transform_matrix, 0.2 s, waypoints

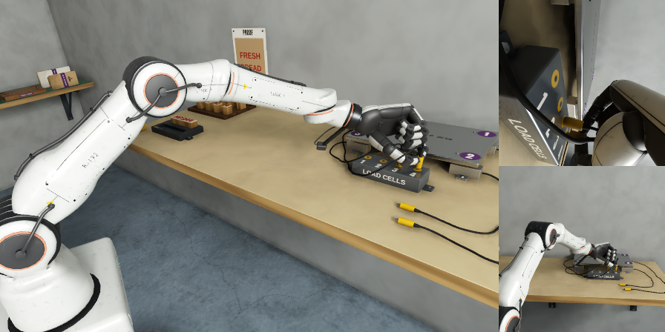R 928 -138 67, 23 -82 -53, 97 22 7, 0, tips 23 51 155, 26 79 157, 9 64 89, -14 61 79, -31 59 72. Camera 235 -638 475, 36 81 -45, 89 -45 -9
matrix: -0.058 0.972 0.229 0.928 0.527 0.225 -0.819 -0.138 -0.848 0.073 -0.525 0.067; gripper: 0.000; thumb: 0.023 0.051 0.155; index: 0.026 0.079 0.157; middle: 0.009 0.064 0.089; ring: -0.014 0.061 0.079; little: -0.031 0.059 0.072

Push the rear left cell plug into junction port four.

matrix: -0.059 0.972 0.227 0.927 0.527 0.224 -0.820 -0.139 -0.848 0.071 -0.525 0.055; thumb: 0.028 0.081 0.137; index: 0.032 0.051 0.138; ring: -0.014 0.062 0.079
